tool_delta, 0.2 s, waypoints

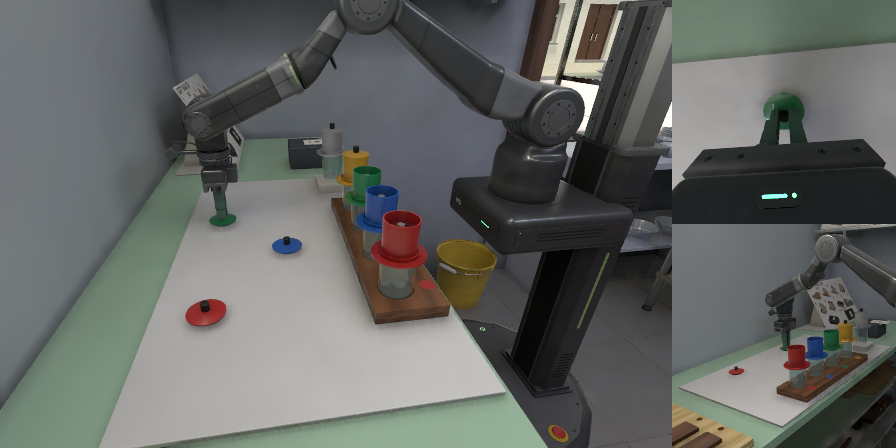R -263 375 777, -1 100 0, -17 0 99, 12. Base. Camera 409, 0 46 89, 100 -1 0

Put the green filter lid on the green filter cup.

R500500493500500500496 B500500500
